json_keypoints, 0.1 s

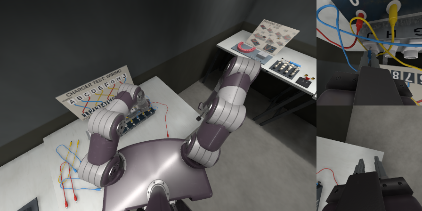R 367 -418 184, 38 -29 -88, -60 -80 0, 32. L 561 36 114, 70 5 -71, -7 100 1, 11. Base. Camera 10 -13 908, 52 -8 -85, -15 -99 0
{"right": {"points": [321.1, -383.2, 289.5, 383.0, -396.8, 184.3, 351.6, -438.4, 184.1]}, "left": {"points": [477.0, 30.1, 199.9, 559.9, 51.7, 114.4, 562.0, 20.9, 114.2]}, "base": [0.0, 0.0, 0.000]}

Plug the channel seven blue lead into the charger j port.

{"right": {"points": [321.7, -383.2, 289.3, 383.5, -396.7, 184.1, 352.1, -438.3, 183.9]}, "left": {"points": [488.9, 26.6, 200.4, 572.2, 42.7, 115.0, 573.6, 22.7, 114.9]}, "base": [0.0, -0.1, 0.000]}
